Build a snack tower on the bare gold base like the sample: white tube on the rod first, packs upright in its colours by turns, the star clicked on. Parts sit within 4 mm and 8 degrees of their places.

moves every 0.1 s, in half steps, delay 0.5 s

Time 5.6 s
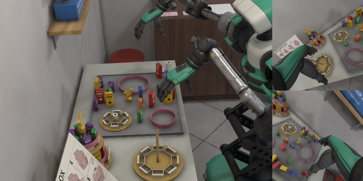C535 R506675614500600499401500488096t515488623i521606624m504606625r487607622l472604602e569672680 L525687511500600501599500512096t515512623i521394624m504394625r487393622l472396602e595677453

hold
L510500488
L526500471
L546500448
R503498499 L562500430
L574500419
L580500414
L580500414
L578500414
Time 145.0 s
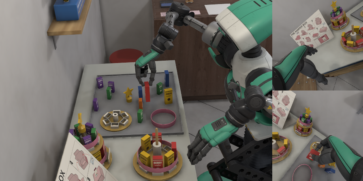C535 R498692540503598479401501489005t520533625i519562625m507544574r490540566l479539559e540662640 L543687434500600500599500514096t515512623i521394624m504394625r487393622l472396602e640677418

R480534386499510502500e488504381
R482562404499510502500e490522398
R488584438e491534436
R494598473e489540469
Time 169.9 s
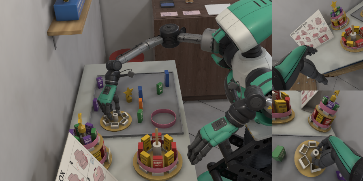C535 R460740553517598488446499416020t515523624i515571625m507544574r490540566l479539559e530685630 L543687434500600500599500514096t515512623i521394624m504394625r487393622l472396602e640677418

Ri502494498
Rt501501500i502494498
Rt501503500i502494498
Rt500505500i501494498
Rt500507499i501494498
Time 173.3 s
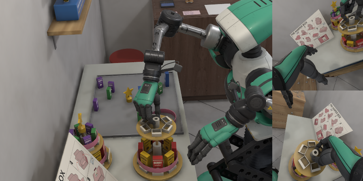C535 R503696488517598488444500417008t519530625i522563624m507544574r490540566l479539559e525655597 L543687434500600500599500514096t515512623i521394624m504394625r487393622l472396602e640677418

R500502500
R499506502
R502508501
R500512500
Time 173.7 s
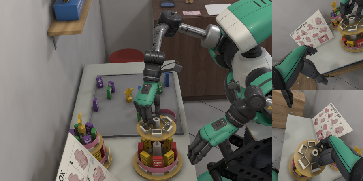C535 R503697488518598489444501417008t519530625i522563624m507544574r490540566l479539559e525655597 L543687434500600500599500514096t515512623i521394624m504394625r487393622l472396602e640677418

R500514500
R500510500
R502504501501500498500
hold
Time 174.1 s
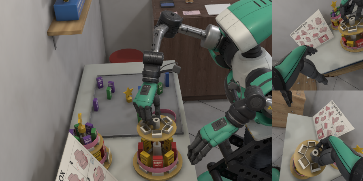C535 R503698488520598491444504417008t519530625i522563624m507544574r490540566l479539559e525655596 L543687434500600500599500514096t515512623i521394624m504394625r487393622l472396602e640677418

R500498500
hold
R500500500
R500512500
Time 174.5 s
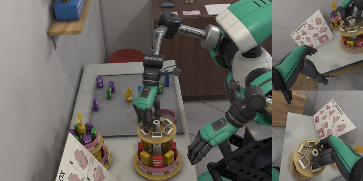C535 R503700488520598491444504417008t519530625i522563624m507544574r490540566l479539559e525656596 L543687434500600500599500514096t515512623i521394624m504394625r487393622l472396602e640677418

R499528502
R499542502
R500550500e496510499
R502554501
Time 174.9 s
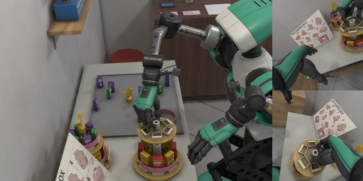C535 R503700488521597491444504417008t519530625i522563624m507544574r490540566l479539559e525656596 L543687434500600500599500514096t515512623i521394624m504394625r487393622l472396602e640677418

R502550501
R500542500
R500528500
R500514500
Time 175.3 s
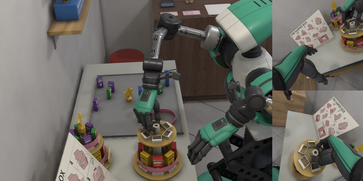C535 R503705488521597491444504417008t519530625i522563624m507544574r490540566l479539559e524658597 L543687434500600500599500514096t515512623i521394624m504394625r487393622l472396602e640677418

hold
hold
Rt499500500i500495499
Rt499500500i500498500
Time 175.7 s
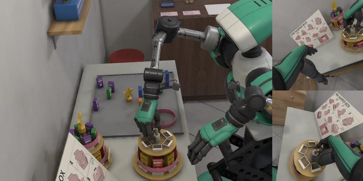C535 R503716488521597491444504417008t519530625i522563624m507544574r490540566l479539559e523661596 L543687434500600500599500514096t515512623i521394624m504394625r487393622l472396602e640677418

Rt500499500i500501500
Ri500502500
Rt500499500i500503500
hold
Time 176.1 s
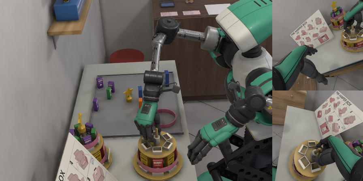C535 R503718488521597491444504417008t519530625i522563624m507544574r490540566l479539559e523662596 L543687434500600500599500514096t515512623i521394624m504394625r487393622l472396602e640677418

Rt500499500i500501500
R499498502t499496500i498503501
Rt498496499i496504501
R502496501t497497499i496503501
R502490501i497501501
R500468500i497500501
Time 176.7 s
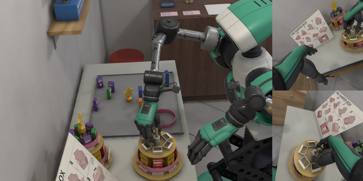C535 R503718488521597491444504417012t519527625i522565624m507544574r490540566l479539559e523662596 L543687434500600500599500514096t515512623i521394624m504394625r487393622l472396602e640677418

R499442502t499500500i497500500
R502418507499498502500e510466507 Le500500500
R504410520499496502500
R511434558498486506500i500501500
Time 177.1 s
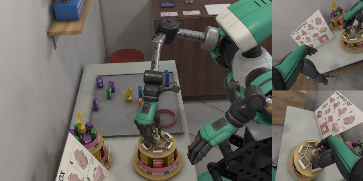C535 R503717488521597491444504417018t516524625i518569625m507544574r490540566l479539559e523662596 L543687434500600500599500514096t515512623i521394624m504394625r487393622l472396602e640677418

R515470597497478510500
R517504623496472513500e523526625
R519522632496470513500e535536629
R519536630494470513500e546546626
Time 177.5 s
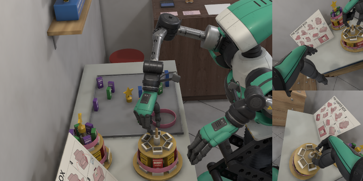C535 R503704489520598491444503417018t515523624i515569625m507544574r490540566l479539559e524658597 L543687434500600500599500514096t515512623i521394624m504394625r487393622l472396602e640677418

R520544628494470511500
R519552626494472511500
R519560624495472509500
R519568619493474508500
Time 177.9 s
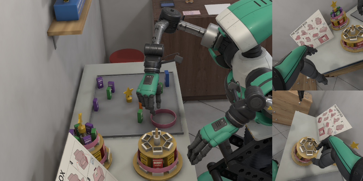C535 R506699510513599491458497409018t515523624i515570625m507544574r490540567l479539559e527659615 L543687434500600500599500514096t515512623i521394624m504394625r487393622l472396602e640677418

R519576613493474508500
R516588602493476508500
R514594586494480506500
R510584556497488503500
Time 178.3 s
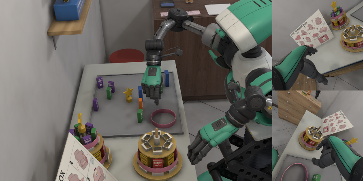C535 R509709536506599488478490403018t515523624i515570625m507544574r490540567l479539559e539670641 L543687434500600500599500514096t515512623i521394624m504394625r487393622l472396602e640677418

R504566528e517506507
R499538508500498500500
R499514502
hold
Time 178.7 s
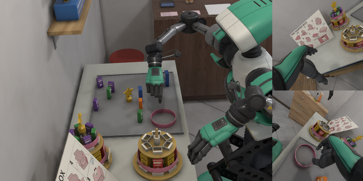C535 R512725558502599483495483402018t515523624i515570625m507544574r490540567l479539559e557681657 L543687434500600500599500514096t515512623i521394624m504394625r487393622l472396602e640677418

hold
R502504501t500503500i500498500
R502510501t500505500i500495500
R502518501t500505500
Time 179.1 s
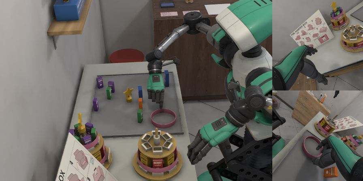C535 R512737564501598482500482402018t515523624i515570625m507544574r490540567l479539559e562683660 L543687434500600500599500514096t515512623i521394624m504394625r487393622l472396602e640677418

R500522500t500505500i500495500
R500522500t500504500i500495500
R500520500t500502499i500498499r500500499
R500516500t500507498i501493498m500500499r500500498l500501499
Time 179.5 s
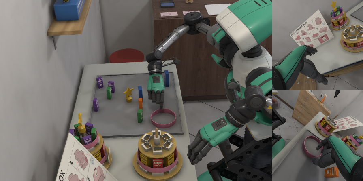C535 R513738564501598482500482402017t515525624i515569625m507544574r490540567l479539559e562684660 L543687434500600500599500514096t515512623i521394624m504394625r487393622l472396602e640677418

R500512500t500501500i500499500m500500501r500500499l500501500
R500506500t500505499i500495499m500500499r500500499
Rt501508498i501492498m500500497r500500497l500500498
Rt500499501i500502501m500500501r500500501l500499501
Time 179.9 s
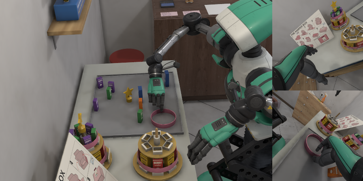C535 R513742564501598482499482402008t515531624i516563625m507544574r490540566l479539559e562684659 L543687434500600500599500514096t515512623i521394624m504394625r487393622l472396602e640677418

Rt500500501i500501500m500500501r500500501l500500501
Rt499494502i499506502
Rt500500501i500500501m499500501r500500501
Rt500504500i500499501
